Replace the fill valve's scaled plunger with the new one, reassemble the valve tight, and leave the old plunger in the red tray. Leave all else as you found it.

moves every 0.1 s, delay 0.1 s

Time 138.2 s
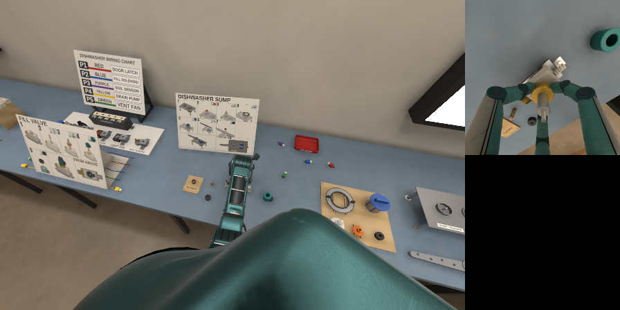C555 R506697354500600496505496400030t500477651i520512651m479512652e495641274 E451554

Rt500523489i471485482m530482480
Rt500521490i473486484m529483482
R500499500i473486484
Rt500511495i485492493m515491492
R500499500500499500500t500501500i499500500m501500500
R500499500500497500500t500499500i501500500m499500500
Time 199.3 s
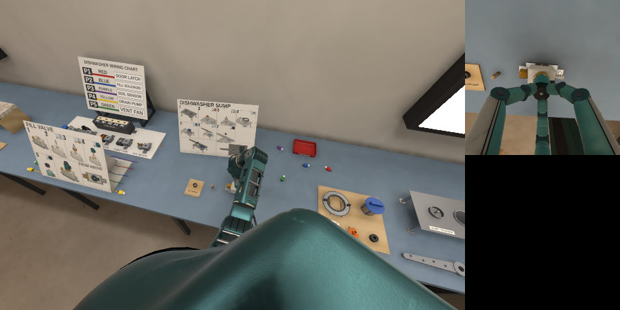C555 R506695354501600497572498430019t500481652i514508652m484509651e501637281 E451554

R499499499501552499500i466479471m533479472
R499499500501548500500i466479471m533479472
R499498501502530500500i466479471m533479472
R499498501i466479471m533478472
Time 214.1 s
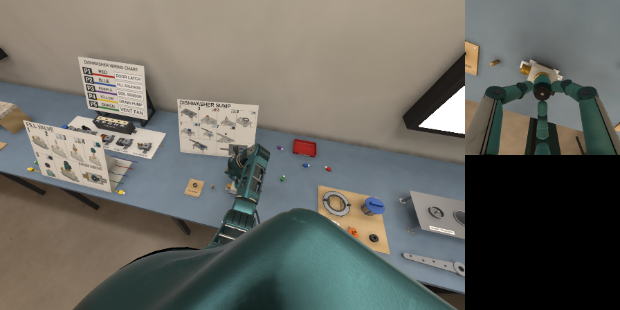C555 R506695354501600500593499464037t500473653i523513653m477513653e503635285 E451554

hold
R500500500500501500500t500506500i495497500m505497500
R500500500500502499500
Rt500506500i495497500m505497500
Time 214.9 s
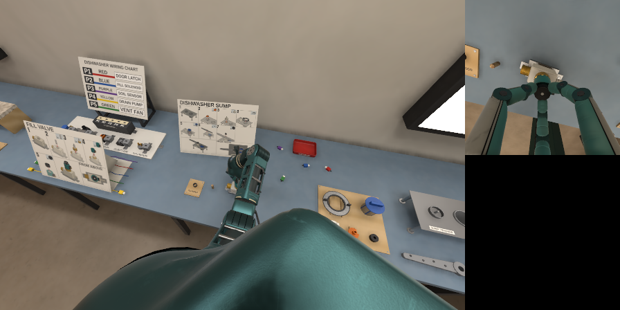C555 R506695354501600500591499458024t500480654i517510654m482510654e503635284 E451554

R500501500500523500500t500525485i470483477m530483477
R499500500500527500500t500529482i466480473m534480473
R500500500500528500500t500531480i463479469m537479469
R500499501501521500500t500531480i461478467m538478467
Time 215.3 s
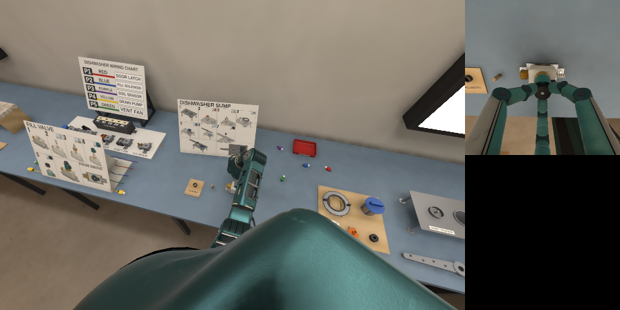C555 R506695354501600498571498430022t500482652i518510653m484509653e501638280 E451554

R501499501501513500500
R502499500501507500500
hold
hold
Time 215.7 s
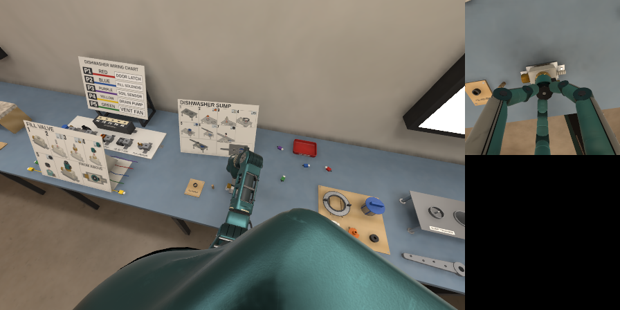C555 R506695354502600499559498419021t500484651i519511654m484509653e499640277 E451554

R503500500500510501500
R503500500500517501500
R503500499501519501500
R503500498501518501500
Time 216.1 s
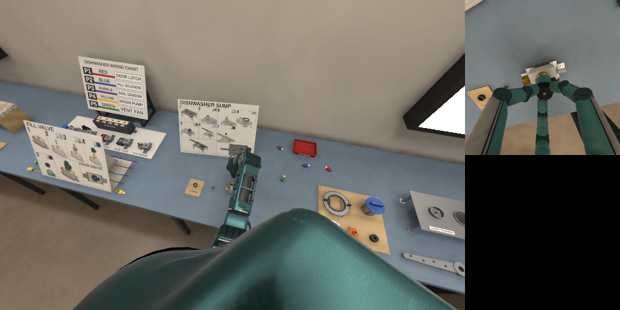C555 R506695355502600499548498412022t500484651i520511654m483510653e499640276 E451554

R502500498500512501500
hold
hold
R500500496500504500500t500526483i462478467m540477467
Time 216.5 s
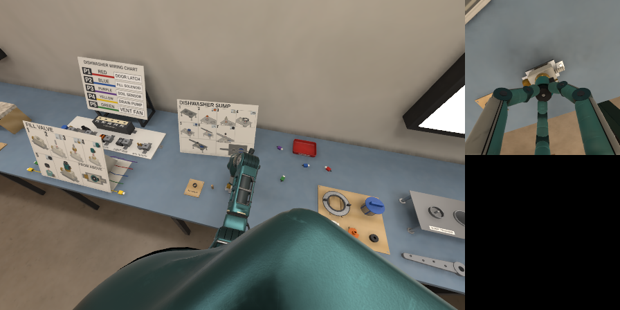C555 R506695355500600499537499407022t500485650i518510654m481511653e497641274 E451554

Rt500519489i469482477m532481477
R500500496500504500500t500503498i488493492m514492492
R500500496500504500500t500491502i502501498m500500498
R500500496500504500500t500489502i504502499m498501499
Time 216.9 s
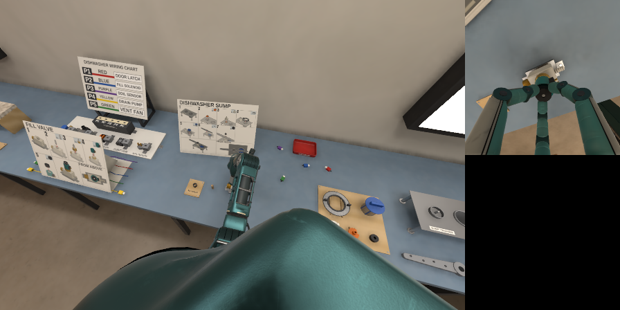C555 R506695354500600499535499406023t500484651i518510653m481511653e497641274 E451554

Rt500490502i505503500m496502500
R500495500t500495501
R499490501t500499500i501501500m499501500
R498486501t500502500
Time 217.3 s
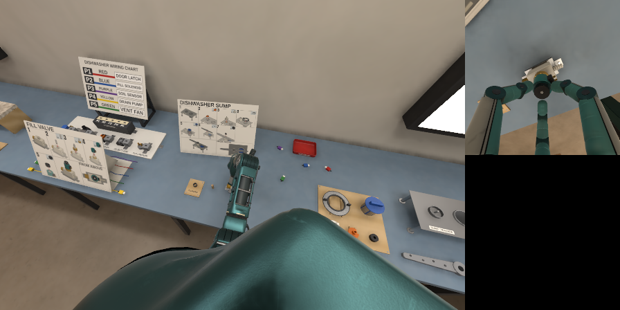C555 R506693354500600499532499405035t500473653i522513653m478513652e497641274 E451554

R494486500500498500500
R485492501500493500500
R476500502500489500500
R468508504500487500500
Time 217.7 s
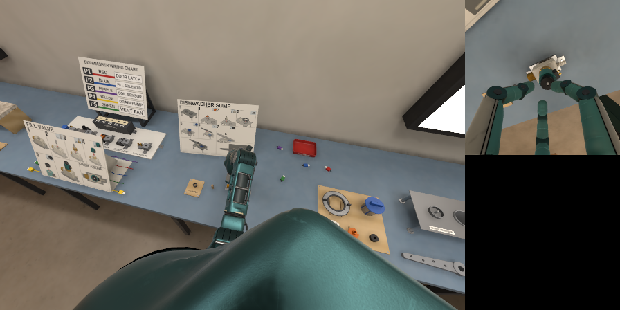C555 R501689355500600499539499408034t500475653i522513652m478513652e496641275 E451554

R463515505500484500500
R461520505500483500500
R463523504501484501500
R468523503501486501500
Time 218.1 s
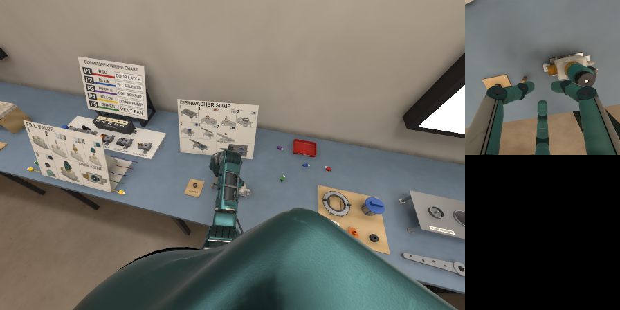C555 R486696357501600499559499419034t500475653i522513652m478513652e492640277 E451554

R474523502500488501500
R481521502500491501500
R487518502501493500500
R493514501
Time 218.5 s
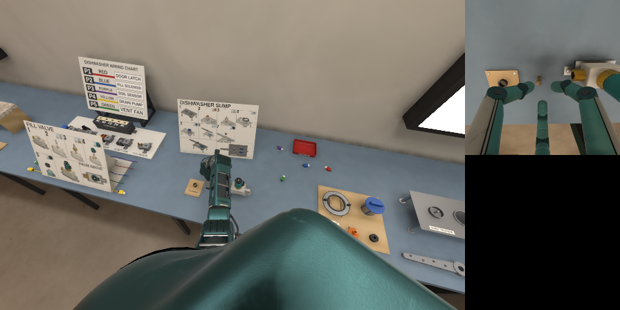C555 R475706358501600499572499430034t500475653i522513652m478513652e489639280 E451554

R497509500
R499504500500500501500
hold
R500500500
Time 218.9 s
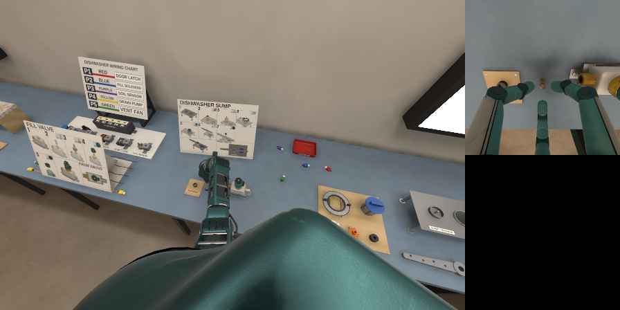C555 R474709358500600499573499432034t500475653i522513652m478513652e488638282 E451554

hold
R500501500
R500504500
R500508500
R500512500500499500500
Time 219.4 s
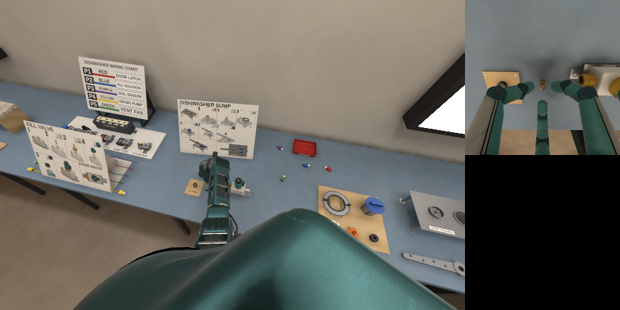C555 R474710358500600500573500432034t500475653i522513652m478513652e488638282 E451554

R500513500
R500511500
R500508500
hold
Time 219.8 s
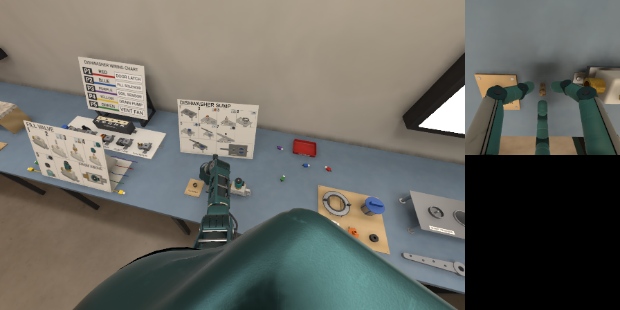C555 R474715358500600499574499432034t500475653i522513652m478513652e488637284 E451554

hold
hold
hold
Rt500505500i496498500m504498500
R500500500501499500500
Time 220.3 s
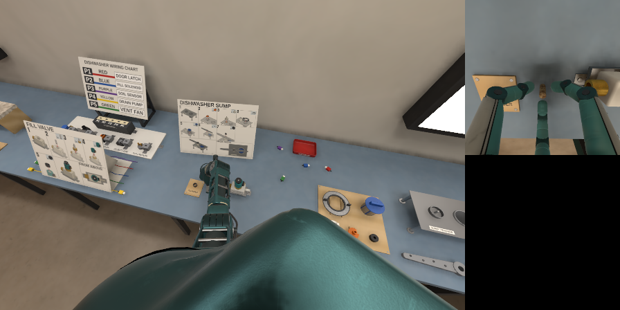C555 R474716358500600500574500432034t500475653i522513652m478513652e488637284 E451554

Rt500505500i496498500m504498500
R500500499500498500500t500505500i496498500m504498500
Rt500505500i496498500m504498500
R500500500500499500500t500505500i496498500m504498500
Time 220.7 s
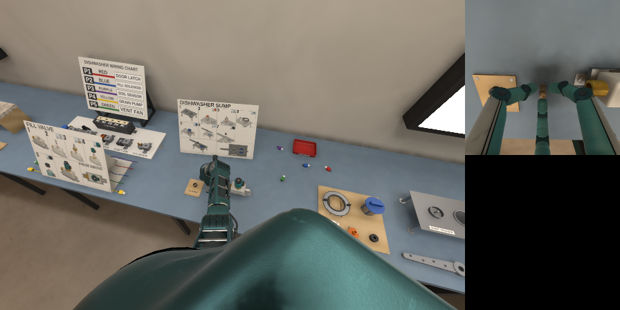C555 R474716358500600500575500434023t500481653i518510652m482510652e489637284 E451554

Rt500505500i496497500m504498500
Rt500505500i496497500m504498500
Rt500506500i496497500m504498500
Rt500506500i495497500m504498500
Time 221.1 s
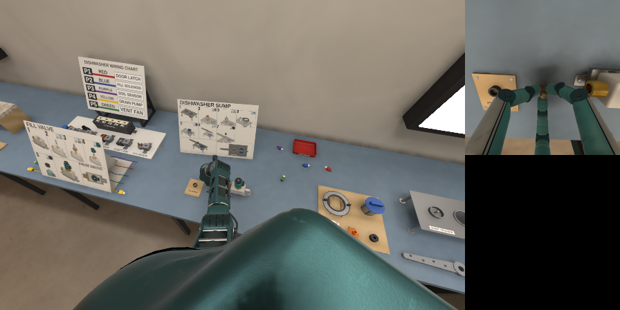C555 R474716358500600500575500434012t500488653i513508653m487508652e489637284 E451554

R500499500t500502499i497498499m503498499
R500494500500499500500t500506496i491495495m509495495
R500488500500498500500t500510493i486492490m514492491
R500479500500497500500t500512493i484491490m515491490
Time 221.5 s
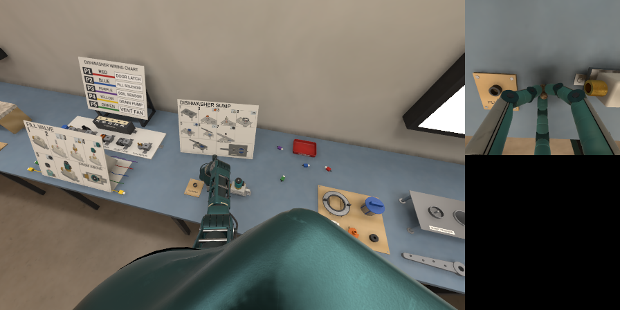C555 R474715358500600500576500435008t500490653i512507653m488507653e489637283 E451554

R500470499499495500500t500511494
R500461499499494500500i485492491
R500455500500493500500
R500453501500493500500
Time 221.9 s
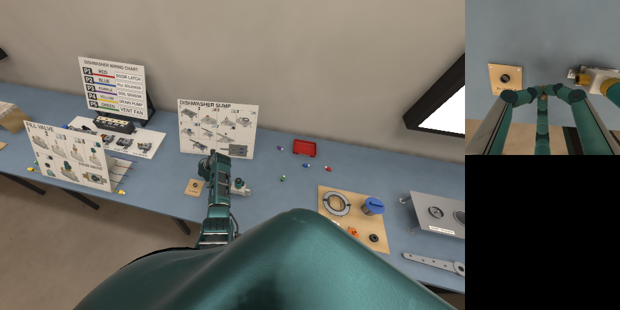C555 R474703358500600500580500440006t500491652i511506652m489506652e489638281 E451554

R500454501499493500500
R500459500499494500500
R500466500499495500500
R500475500499496500500
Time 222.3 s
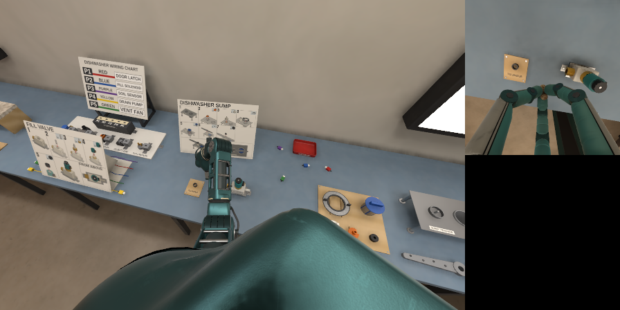C555 R474683358500600501586500449006t500491652i511506652m489506652e489637283 E451554

R500483501500497500500
R500492500
hold
hold
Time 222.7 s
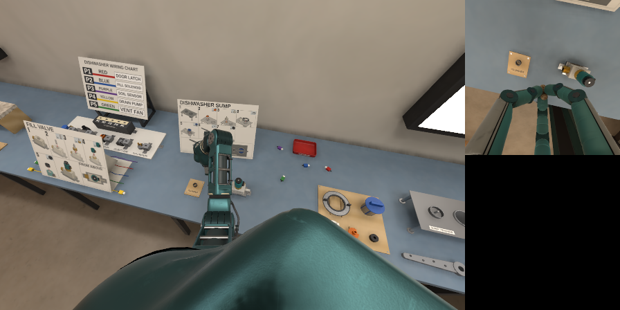C555 R474675358500600501588500453006t500491652i511506652m489506652e490636286 E451554

hold
B502500496
B505500488
B509500478
R500500501 B513500469
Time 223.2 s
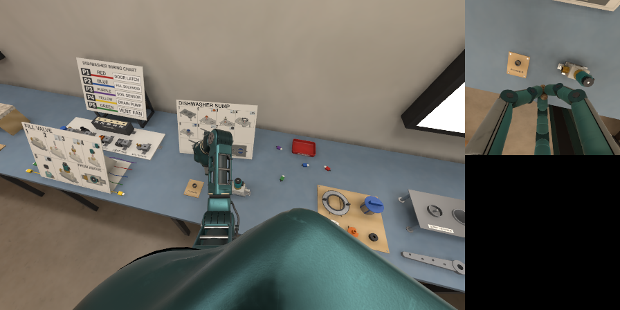C554 R474675358500600500588500452006t500491652i511506652m489506652e489636286 E451554

B517499461
B520499453
R500501501 B523499446
B525499440
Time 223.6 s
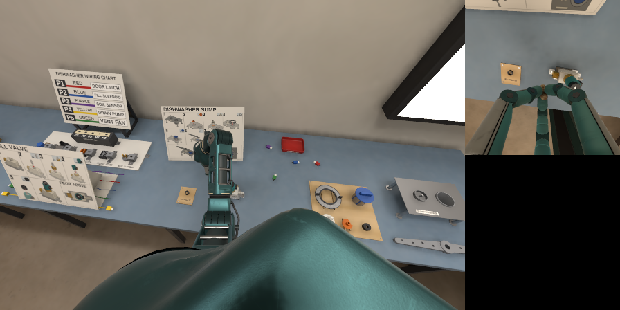C555 R474675358500600500588500452006t500491652i511506652m489506652e490636286 E451554

R501500500t500509495i484492491m515493491 B527498434
Ri484492490m515493491 B530498429
Ri484492490m515493491 B532498426
Ri484492491m515493491 B533498423
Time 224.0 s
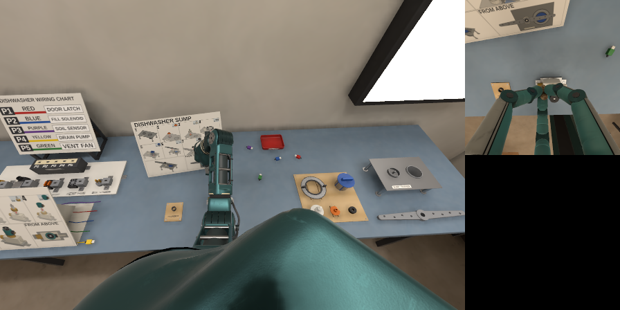C554 R474675358500600500588500452006t500491652i511506652m489506652e490636286 E451554

Ri485493491m515493491 B534497419
Ri484493491m515493491 B535497418
R501500501i484493491m515493491 B535497419
Ri484493491m515493491 B535497420
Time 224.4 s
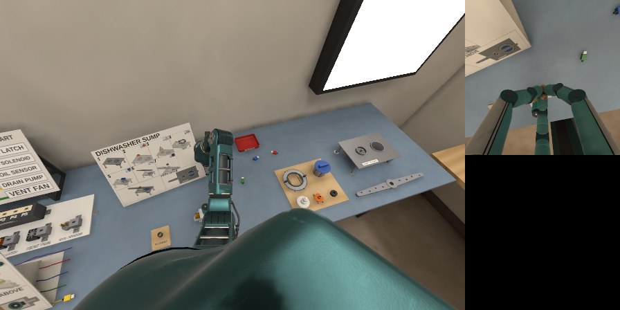C555 R474675358500600500588500452006t500491652i511506652m489506652e490636286 E451554

R501500500500501500500i484493491m515493491 B534497421
Ri484493491m515493491 B533497424
R500500500i484493491m515493491 B531498428
Ri484493491m515493491 B529498433
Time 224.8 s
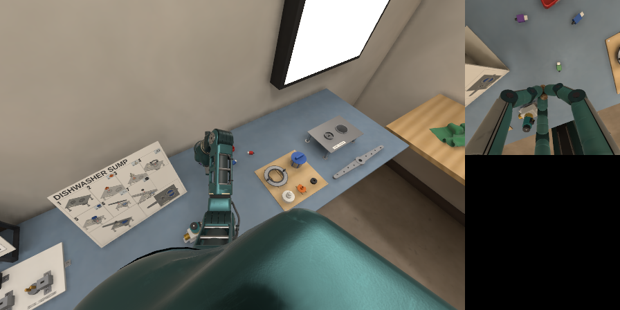C555 R475675358500600500588500452006t500491652i511506652m489506652e490636286 E451554

Ri484493491m515493491 B527498437
Ri484493490m515493491 B524498443
Ri484493490m516493491 B521498450
R500499499i484493490m516493491 B519499457
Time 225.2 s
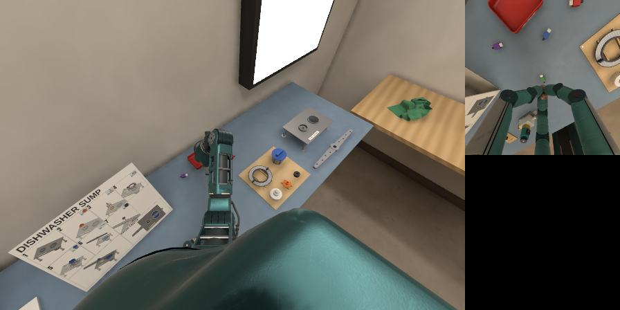C555 R474676358500600500588500452006t500491652i511506652m489506652e490636286 E451554

Ri484493491m516493491 B516499465
Ri484493491m516493491 B512499473
R499500499500499500500i484493491m516493491 B507499481
Ri484493491m516493491 B504499490
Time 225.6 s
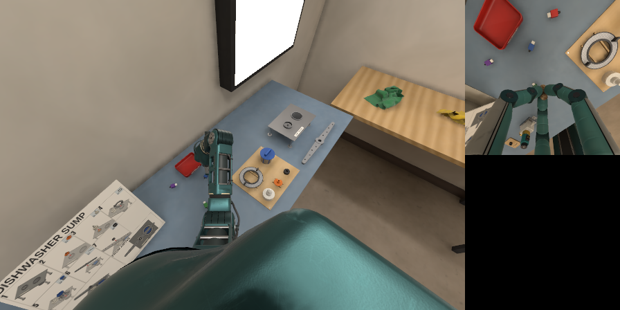C555 R474675358500600500588500452006t500491652i511506652m489506652e490636285 E451554

Ri484493491m516493491
Ri484493491m516493491
Ri484493491m516493491
Ri484493491m516493491
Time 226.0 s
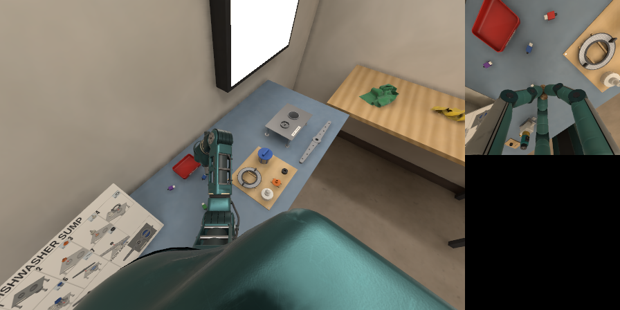C555 R474675358500600500588500453006t500491652i511506652m489506652e489636286 E451554

Ri484493491m516493491
Ri484493491m516493491
Ri484493491m516493491
Ri484493491m516493491
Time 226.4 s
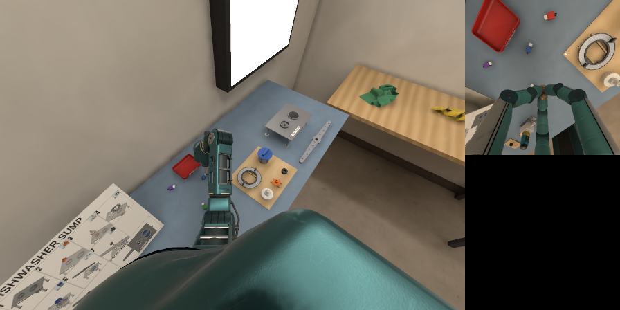C555 R474675358500600500588500452006t500491652i511506652m489506652e490636286 E451554

Ri484493491m516493491
Ri484493491m516493491
R498499502i484493491m516493491 B500500500
R494498504500502500500i484493491m516493491
R486495509500504500500i484493491m516493491
R478493514500506500500i484493491m516493491
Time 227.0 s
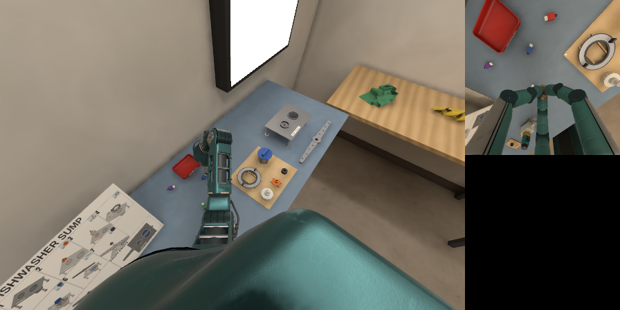C555 R473675359500600500587500452006t500491652i511506652m489506652e489635286 E451554

R470491520500508500500i484493491m516493491
R463488525500510500500i484493491m516493491
R460487527500511500500i484494491m516493491
R459488527501512500500i484494491m516493491
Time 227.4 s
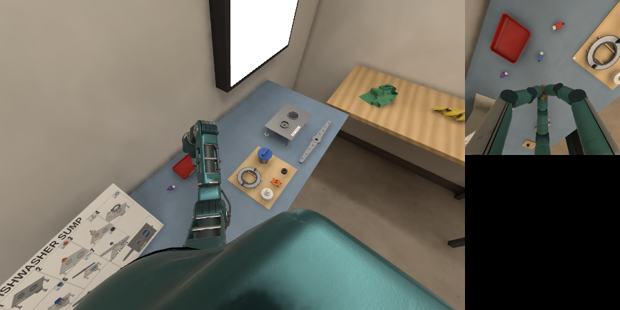C555 R460671367500600499581500442006t500491652i511506652m489506652e483630294 E451554

R461490525501512500500i484494491m516493491
R465492523501511500500i484494491m516493491
R471494519501509500500i484494491m516493491
R477497515501507500500t500509496i484494491m516493491
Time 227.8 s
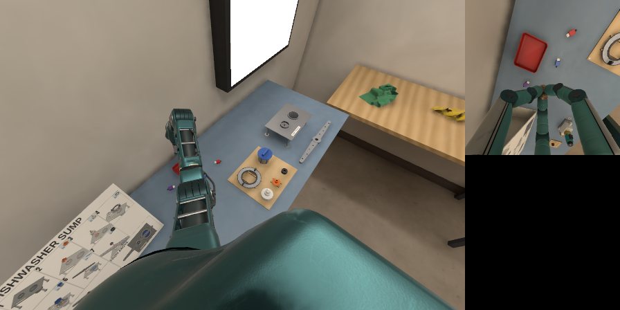C555 R444667378500600499570499428006t500491652i511506652m489506652e473619303 E451554

R483500511501505501500i483494491m516493491
R490502507i483494490m516493490
R495503504501500500500t500509495i484494490m516493490
Ri483494490m516493490
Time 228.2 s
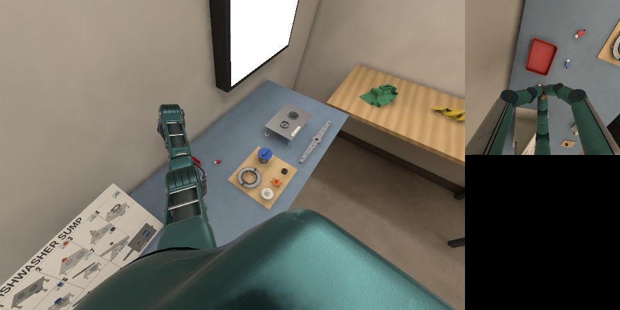C555 R436667383500600500564500423006t500491652i511506652m489506652e468612307 E451554

Ri484494491m516494491
Ri484494491m516494491
Ri484494491m516494491
R500501500i483494491m516494491
